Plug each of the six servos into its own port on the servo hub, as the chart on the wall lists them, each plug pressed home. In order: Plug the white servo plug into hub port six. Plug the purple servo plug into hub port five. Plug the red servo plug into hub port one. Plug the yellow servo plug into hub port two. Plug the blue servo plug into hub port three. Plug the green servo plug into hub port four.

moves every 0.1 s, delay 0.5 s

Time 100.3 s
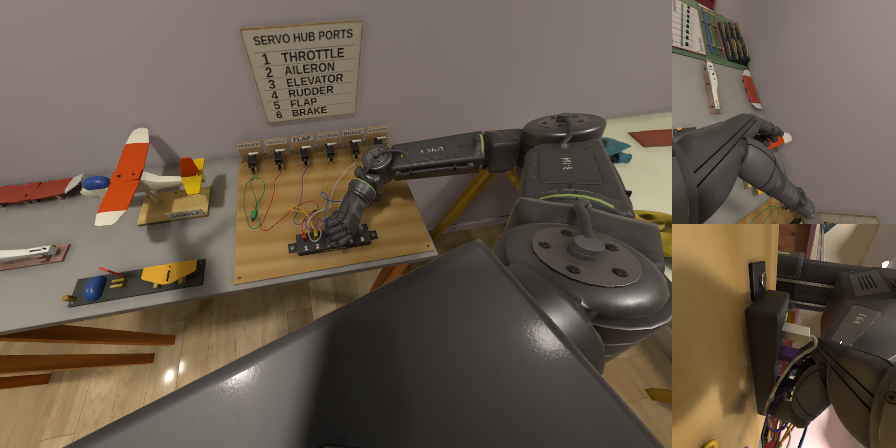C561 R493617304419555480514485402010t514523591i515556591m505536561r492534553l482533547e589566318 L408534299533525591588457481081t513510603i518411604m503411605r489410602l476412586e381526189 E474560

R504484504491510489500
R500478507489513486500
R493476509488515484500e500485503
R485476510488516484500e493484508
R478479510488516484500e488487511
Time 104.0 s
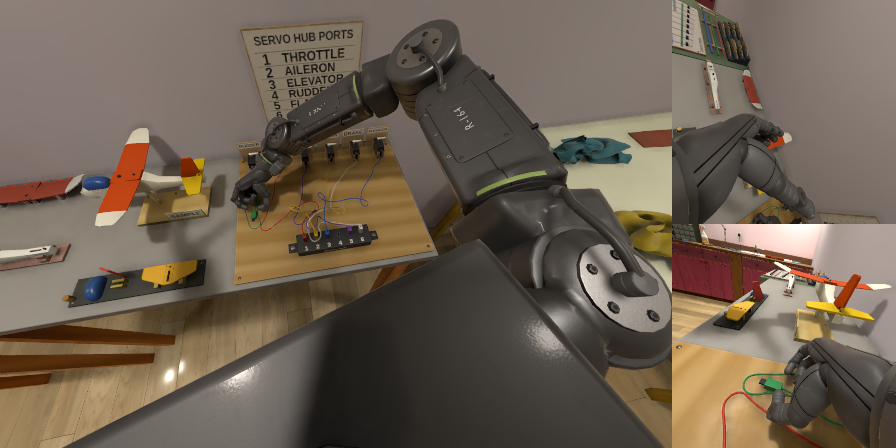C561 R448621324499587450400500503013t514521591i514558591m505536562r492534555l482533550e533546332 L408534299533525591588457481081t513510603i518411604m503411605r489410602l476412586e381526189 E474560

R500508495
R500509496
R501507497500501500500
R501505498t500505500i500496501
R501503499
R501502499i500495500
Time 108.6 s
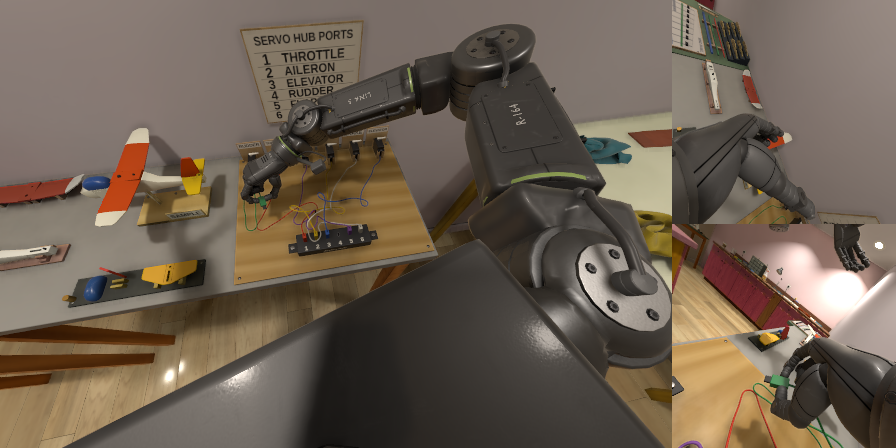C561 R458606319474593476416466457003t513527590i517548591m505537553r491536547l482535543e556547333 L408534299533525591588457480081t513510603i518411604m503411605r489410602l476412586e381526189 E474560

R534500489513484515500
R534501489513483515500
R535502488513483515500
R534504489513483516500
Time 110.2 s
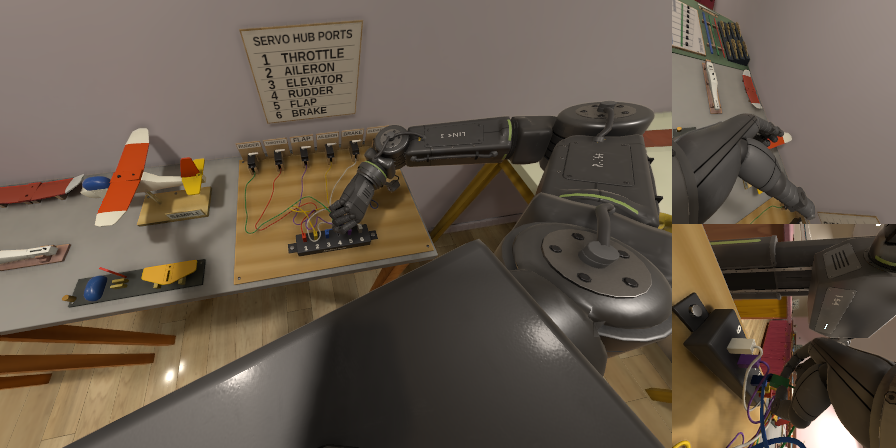C561 R498609307424564486499477403003t513527590i516548592m505537553r491536547l482535543e595560315 L408534299533525591588457481081t513510603i518411604m503411605r489410602l476412586e381526189 E474560

R501500499501499501500
hold
hold
hold
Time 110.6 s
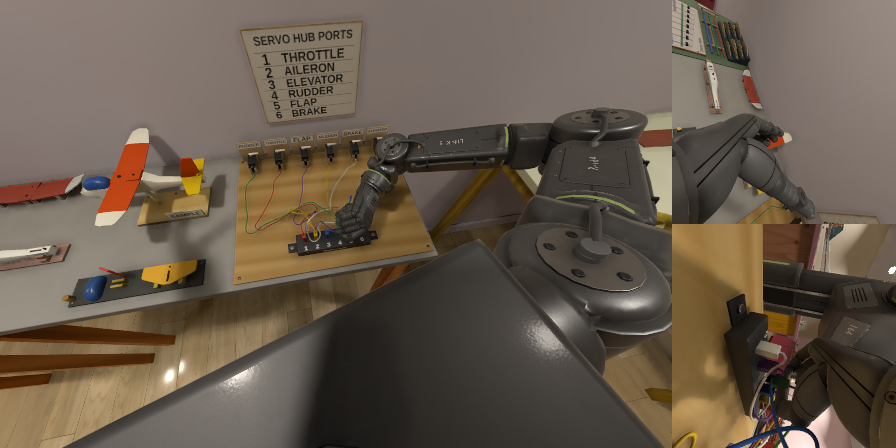C561 R500612305418554481517491402003t512527591i515548592m505537553r491537547l482535543e595562314 L408534299533525591588457481081t513510603i518411604m503411605r489410602l476412586e381526189 E474560

hold
hold
hold
hold
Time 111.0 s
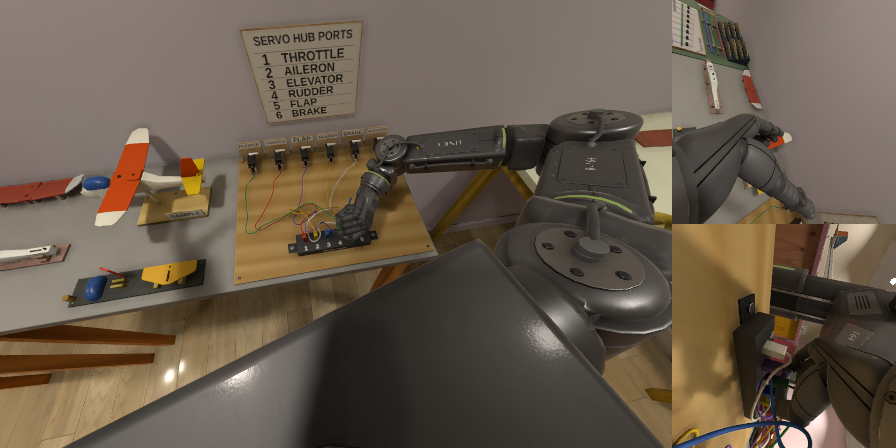C561 R500613305417552480520494402003t514527590i515548592m505537553r491537547l482535543e595562314 L408534299533525591588457481081t513510603i518411604m503411605r489410602l476412586e381526189 E474560

hold
hold
hold
hold
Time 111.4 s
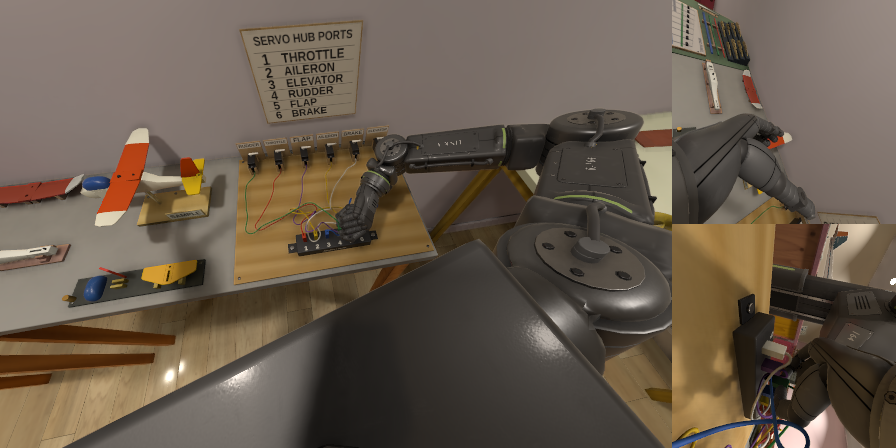C561 R500613305417552480520494402003t514527590i515548592m505537553r491537547l482535543e595562314 L408534299533525591588457481081t513510603i518411604m503411605r489410602l476412586e381526189 E474560

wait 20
R500494499
R500487500501500501500
R499477500502500501500
R499471499
R500467497502500501500
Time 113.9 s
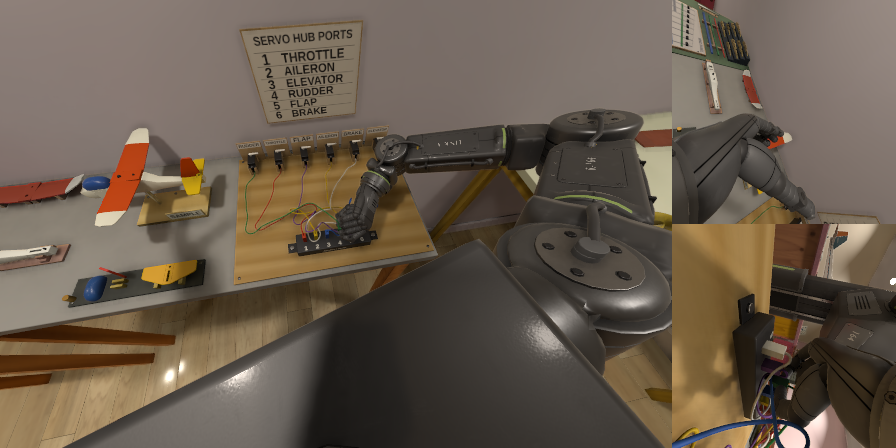C561 R500613305417552480520494402003t514527590i515548592m505537553r491537547l482535543e595562314 L408534299533525591588457481081t513510603i518411604m503411605r489410602l476412586e381526189 E474560

R501467493502500501500
R502475486502500501500
R503486479502500501500t501509496i501492496
R504503477502500502500t502511496i502491495
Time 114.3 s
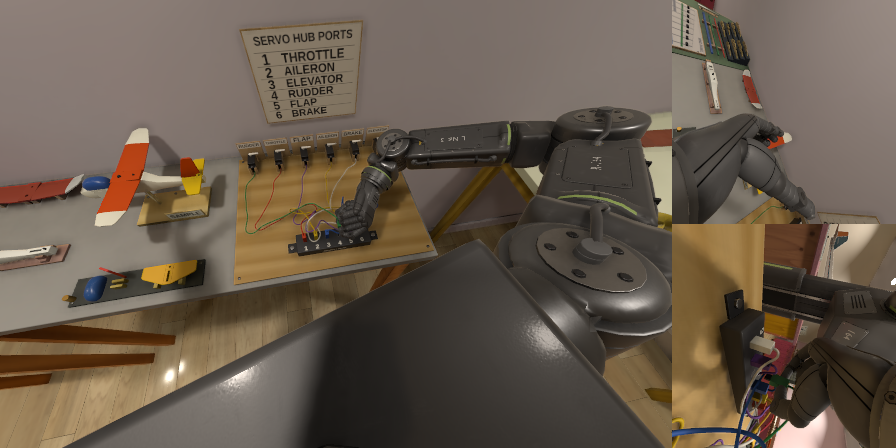C561 R500608305417552481520495402003t514527590i515548592m505537553r491537547l482535543e595561314 L408534299533525591588457481081t513510603i518411604m503411605r489410602l476412586e381526189 E474560

R504517480t501508497i501493496
R503528486502499501500e499506500
R502532492502499501500e497505503
R501530498
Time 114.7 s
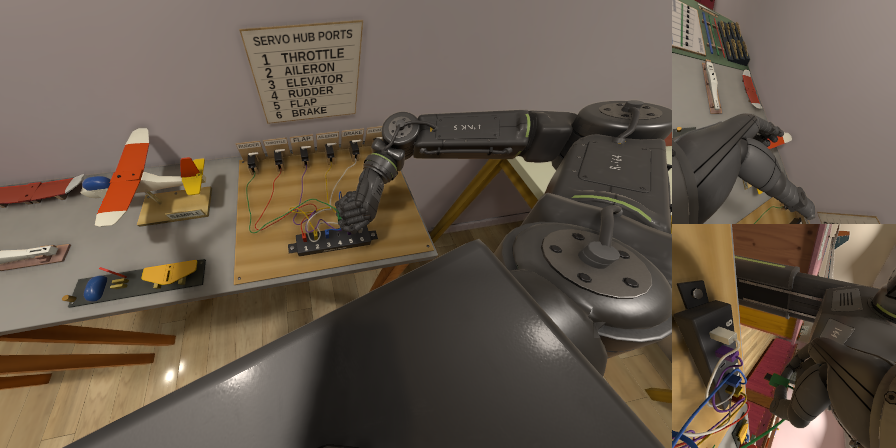C561 R500599303416552482519497402003t514527590i515548592m505537553r491537547l482535543e598558312 L408534299533525591588457481081t513510603i518411604m503411605r489410602l476412586e381526189 E474560

R500525502502500501500t501510495i502491495
R500518505t501511494i502490494
R499511505t501508496i501492496
R499505504501500500500
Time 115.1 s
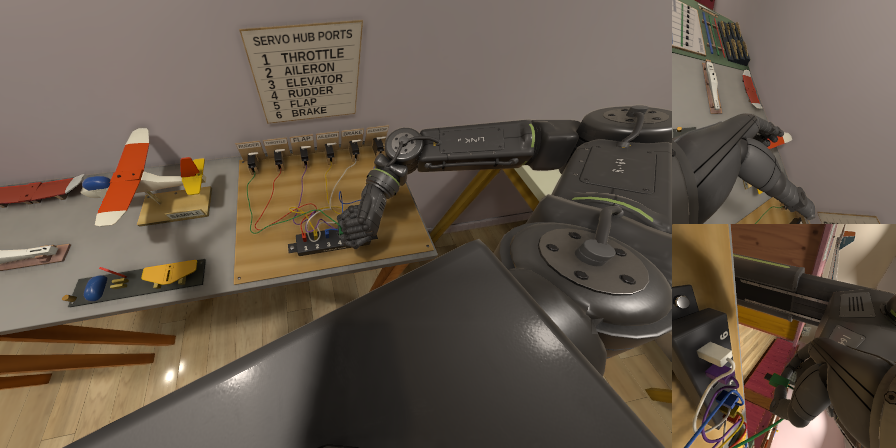C561 R501604297415550483520499402003t514527591i515548592m505537553r491537547l482535543e600559310 L408534299533525591588457481081t513510603i518411604m503411605r489410602l476412586e381526189 E474560

hold
hold
R501500499
hold
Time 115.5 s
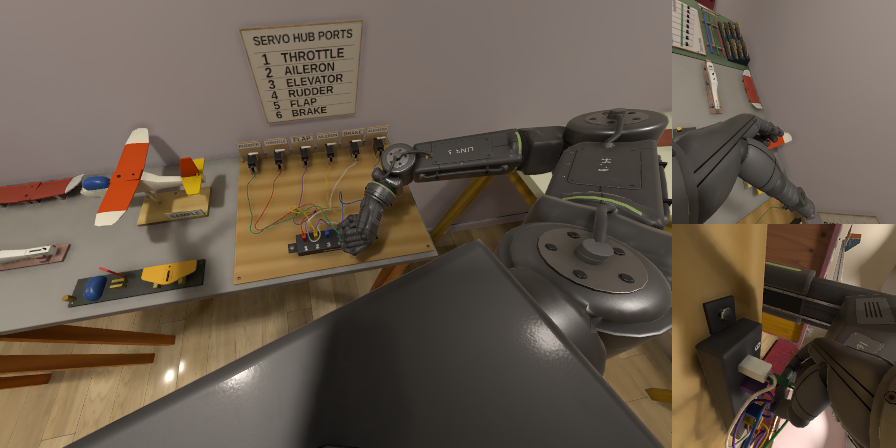C561 R501612298415550483520501402003t514527590i515548592m505537553r491537547l482535543e598560312 L408534299533525591588457481081t513510603i518411604m503411605r489410602l476412586e381526189 E474560

hold
R500499502
R499499505
R499499508
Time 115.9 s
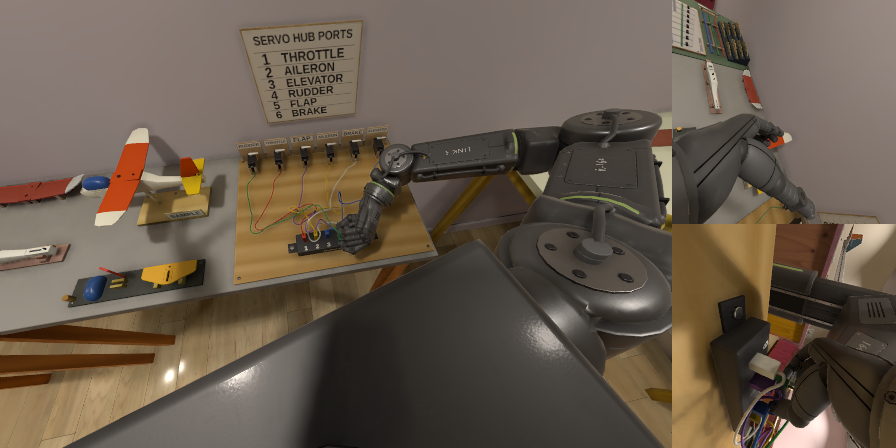C561 R501613299415550483520502402003t514527590i515548592m505537553r491537547l482535543e598561312 L408534299533525591588457481081t513510603i518411604m503411605r489410602l476412586e381526189 E474560

R498500510
R499500510
R498500510
R499500508
R499499506501501500500
hold
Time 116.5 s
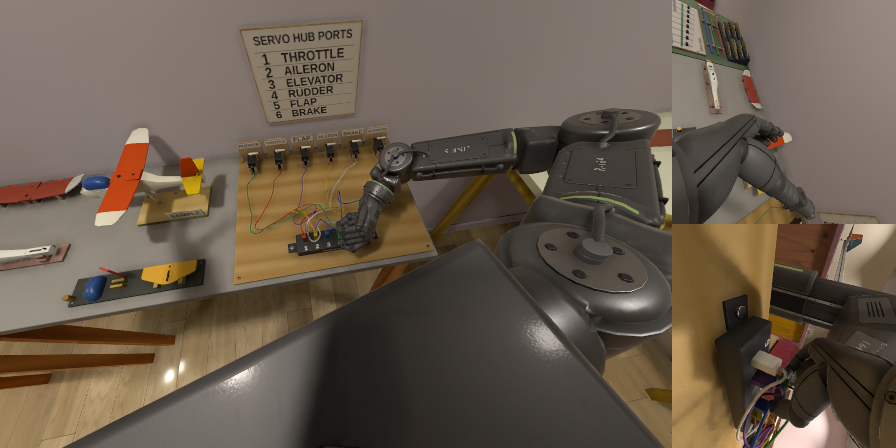C561 R500613300415550483520502402003t514527590i515548592m505537553r491537547l482535543e597561313 L408534299533525591588457481081t513510603i518411604m503411605r489410602l476412586e381526189 E474560

hold
hold
hold
R501501499500499504500
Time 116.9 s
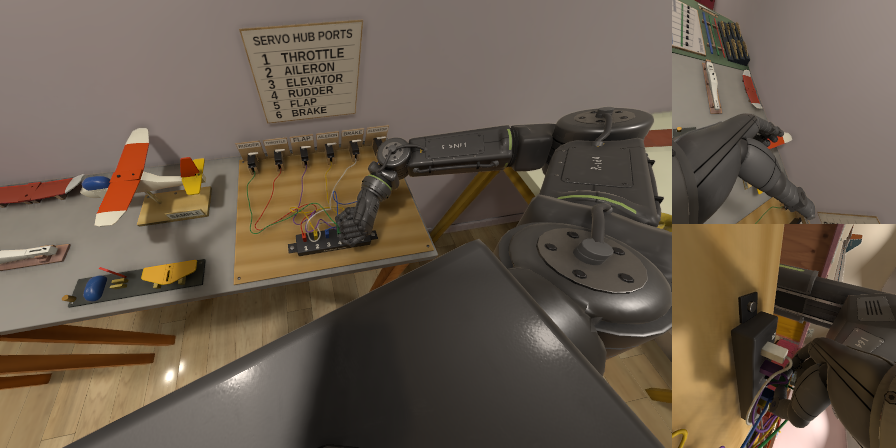C561 R500613304415550483520502402003t514527590i515548592m505537553r491537547l482535543e596561314 L408534299533525591588457481081t513510603i518411604m503411605r489410602l476412586e381526189 E474560

R501502499500499508500
R501502500
hold
R500501500
hold
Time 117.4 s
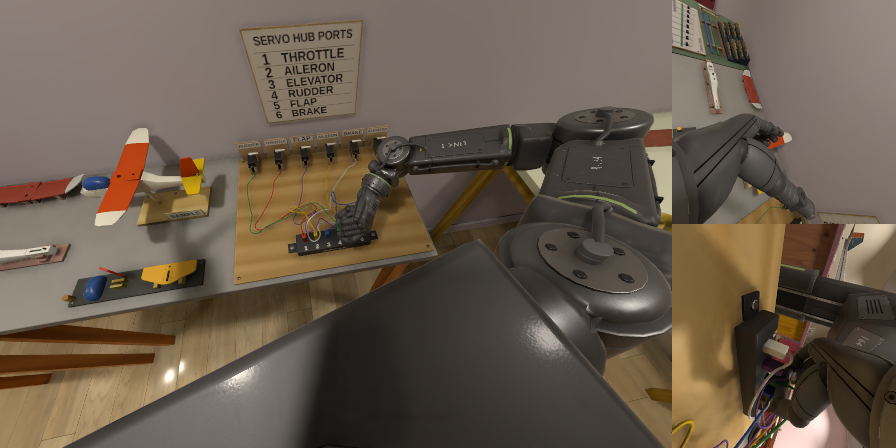C561 R500613305415550485519503402003t514527590i515548592m505537553r491537547l482535543e596561314 L408534299533525591588457481081t513510603i518411604m503411605r489410602l476412586e381526189 E474560

R500502499
R500502499
hold
hold
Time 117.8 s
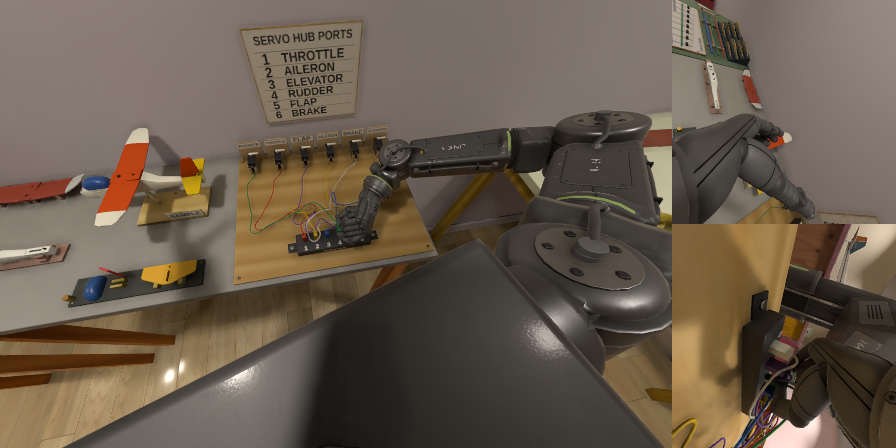C561 R500613305412544484520504402003t514527590i515548592m505537553r491537547l482535543e596562313 L408534299533525591588457481081t513510603i518411604m503411605r489410602l476412586e381526189 E474560

Rt502509496
Rt502511496i502490495
Rt502512495i502489494
Rt502514494i503488493
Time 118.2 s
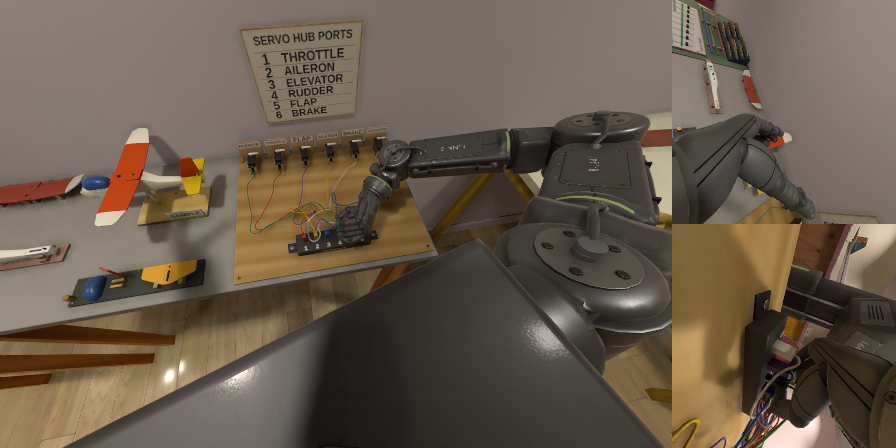C561 R499614305412544484520504402003t514527590i515548592m505537553r491537547l482535543e596562313 L408534299533525591588457481081t513510603i518411604m503411605r489410602l476412586e381526189 E474560

R501501500498500499500t503519489i503482488
R500501500494502495500t504522486i504479484
R500502500490503492500t504521487i505480486
R500504500488503489500t504523485i505479484
R500505500489503490500
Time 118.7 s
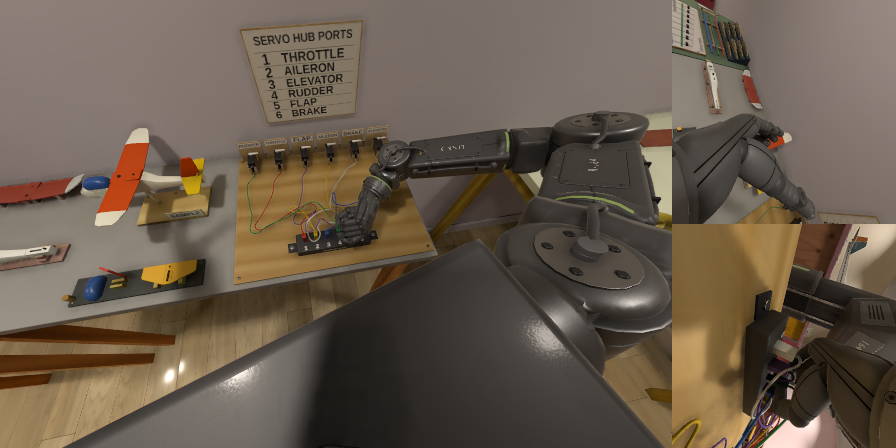C561 R499614305412544484520504402003t514528591i516548592m505537553r491537547l482535543e596562313 L408534299533525591588457481081t513510603i518411604m503411605r489410602l476412586e381526189 E474560

R500505500491502493500
R500505501i505478483
R501506500
R501507500499500499500
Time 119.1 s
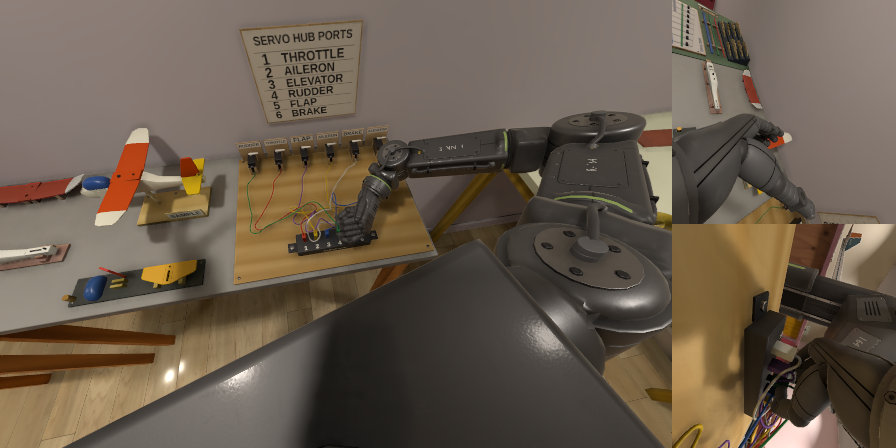C561 R499614305413547483519498402002t513528591i515548592m505537553r491537547l482535543e595563314 L408534299533525591588457481081t513510603i518411604m503411605r489410602l476412586e381526189 E474560

R501507500
hold
R501505499
hold
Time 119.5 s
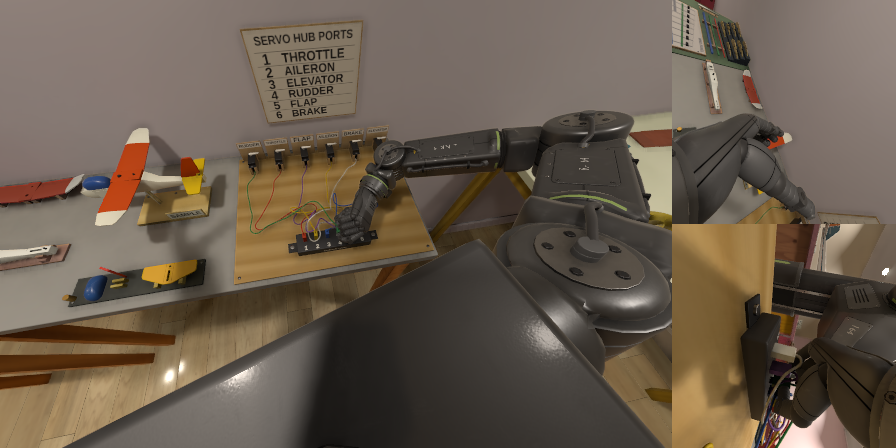C561 R499615305417552479515486402001t510529590i515549593m505537553r491537547l482535543e594564315 L408534299533525591588457481081t513510603i518411604m503411605r489410602l476412586e381526189 E474560

hold
R501502499
R501500499t508521487
Rt507515492i504484488m500500502r500499501l500500501
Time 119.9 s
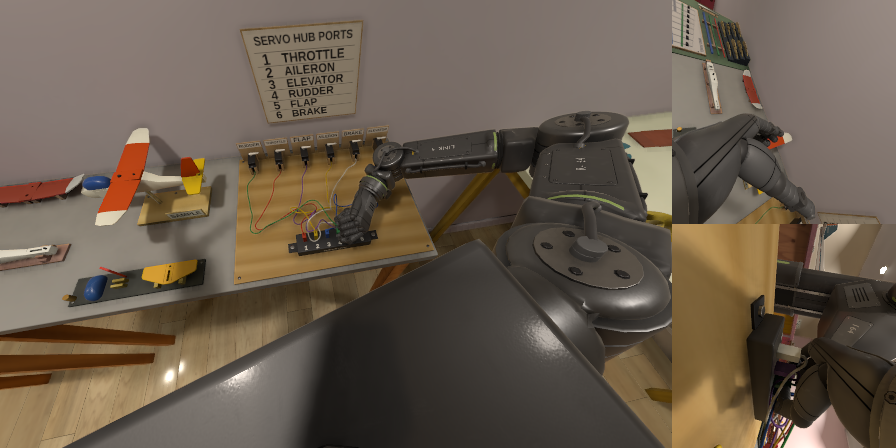C561 R499617306418553479515485402001t510530590i515549593m505538553r491537547l482535543e593564316 L408534299533525591588457481081t513510603i518411604m503411605r489410602l476412586e381526190 E474560

Rt505501499i500498496m500499506r500498505l501498505
Rt504492502i499509498r500497506l500499504
Rt504490501i499511499m500500505r500499506l501499505
Rt503489501i499511500m500500504
Rt501495500i500504500m500500506r500500502l501499502
Rt500499500m500500506r500500502l500500501
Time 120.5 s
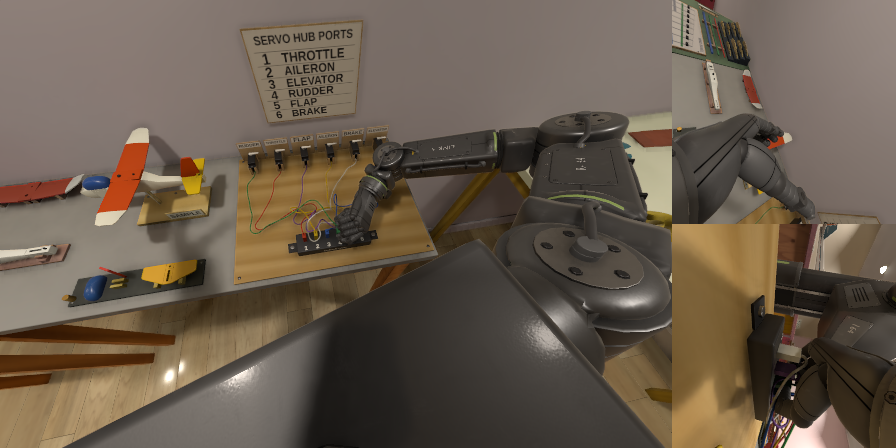C561 R499617305418553479515485402001t510529590i515549593m505537554r491536547l482535543e593564316 L408534299533525591588457481081t513510603i518411604m503411605r489410602l476412586e381526189 E474560

R501499499m500501505l500500501
R506495500
R513489501m500501501
R522480502m500500499
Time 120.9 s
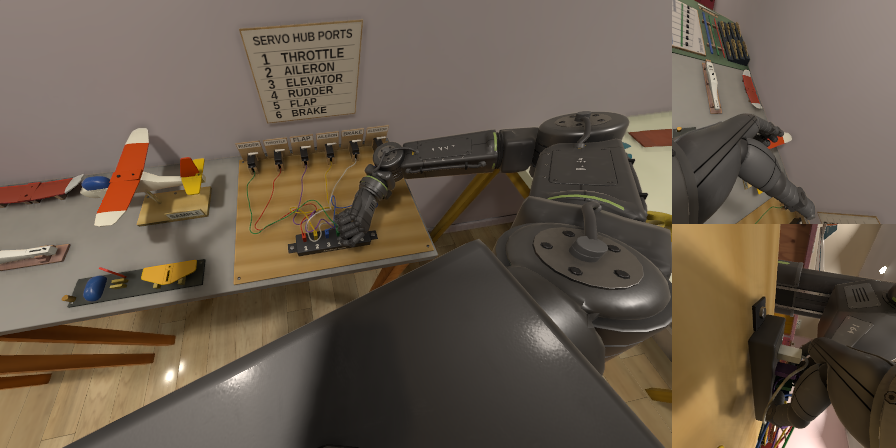C561 R499617305418553479515485402017t515519591i514560591m505536560r492534554l482533549e593564315 L408534299533525591588457481081t513510603i518411604m503411605r489410602l476412586e381526189 E474560

R530470503
R534461503m500499497
R534457503
R529458501
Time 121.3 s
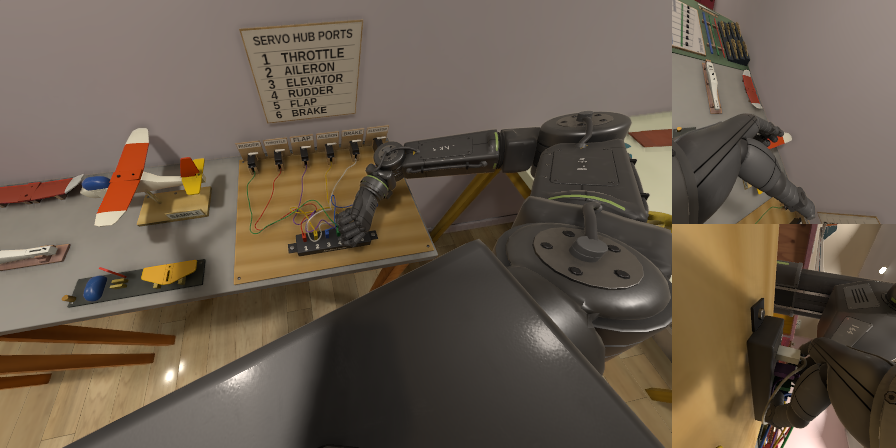C561 R500616305418553479515485402017t514519591i514560591m505537566r492534556l482533550e593564315 L408534299533525591588457481081t513510603i518411604m503411605r489410602l476412586e381526189 E474560

R524463501
R517471500
R511480500
R506488499
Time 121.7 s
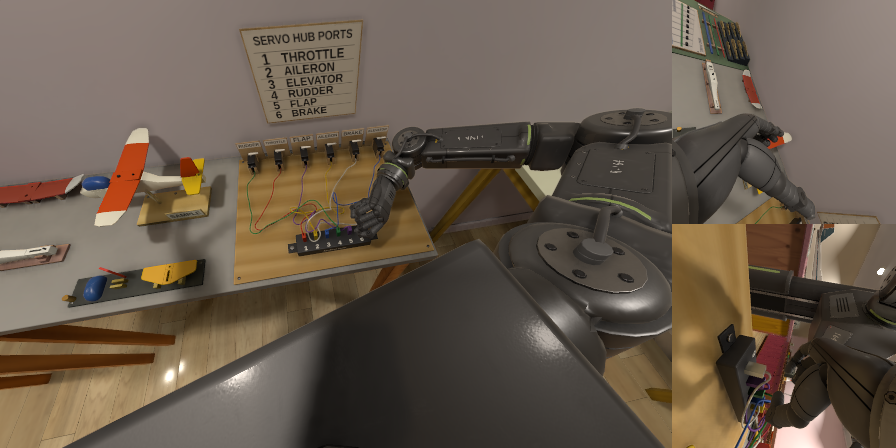C561 R510606307418553479515485402016t514519591i514560591m505537564r492534556l482533550e601559309 L408534299533525591588457481081t513510603i518411604m503411605r489410602l476412586e381526189 E474560

hold
hold
hold
hold
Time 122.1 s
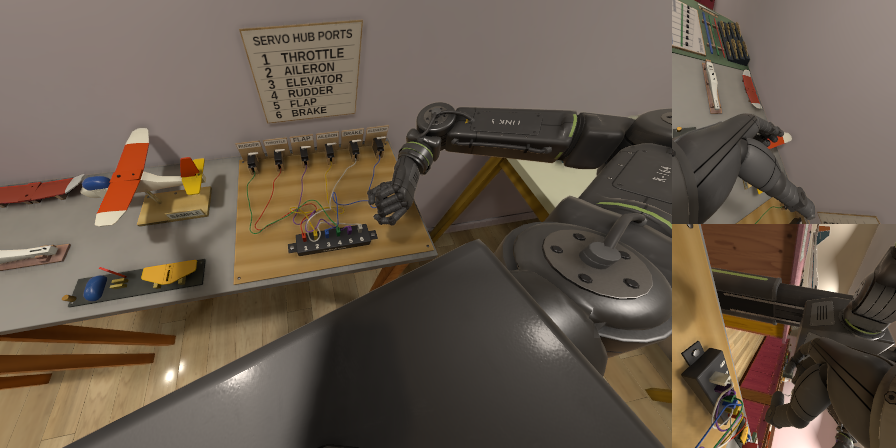C561 R517595307418553479515485402016t514519591i514560591m505536563r492534556l482533550e607554302 L408534299533525591588457481081t513510603i518411604m503411605r489410602l476412586e381526189 E474560

hold
hold
R499500499
hold
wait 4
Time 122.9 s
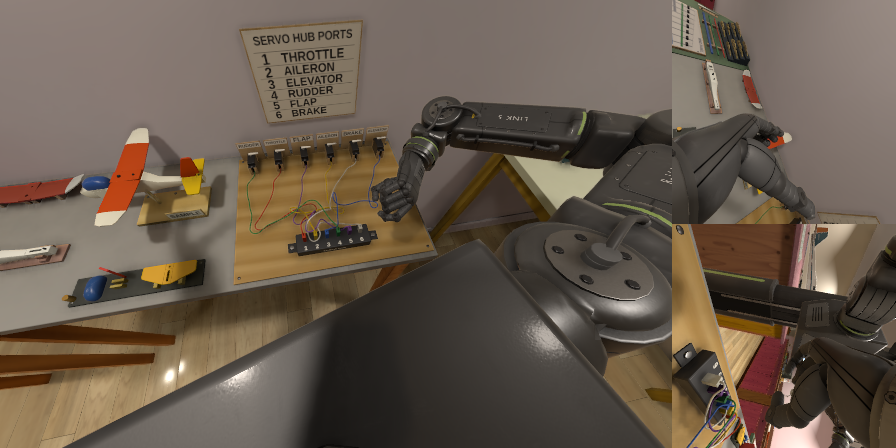C561 R518593307418553479515485402016t514519591i514560591m505536563r492534556l482533550e608553301 L408534299533525591588457481081t513510603i518411604m503411605r489410602l476412586e381526189 E474560

hold
hold
hold
hold
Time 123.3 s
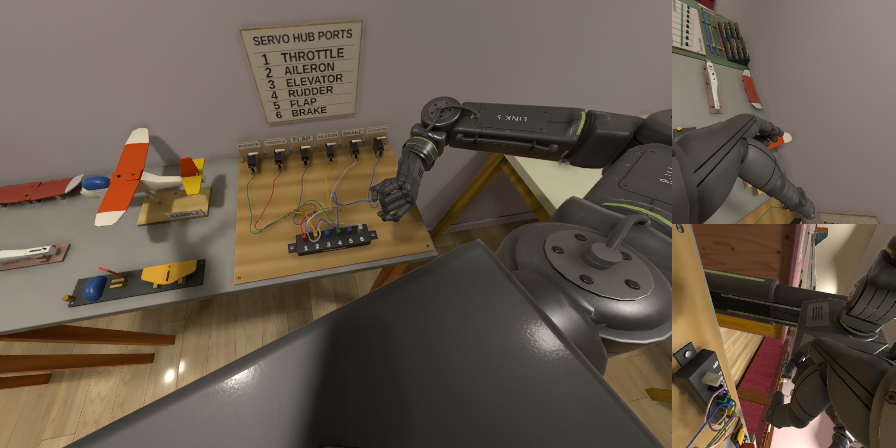C561 R518593307418553479515485402016t514519591i514560591m505536563r492534556l482533550e608554301 L408534299533525591588457481081t513510603i518411604m503411605r489410602l476412586e381526189 E474560

hold
hold
hold
hold
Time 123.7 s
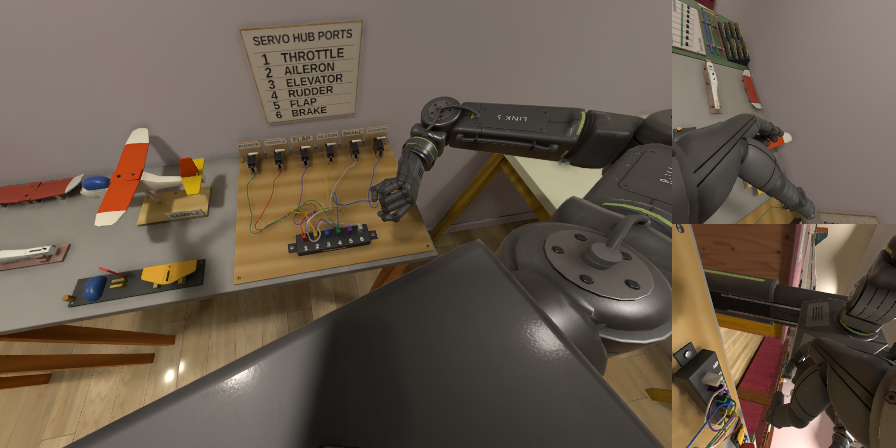C561 R518593307418553479515485402016t514519591i514560591m505536563r492534556l482533550e608554301 L408534299533525591588457481081t513510603i518411604m503411605r489410602l476412586e381526189 E474560

done
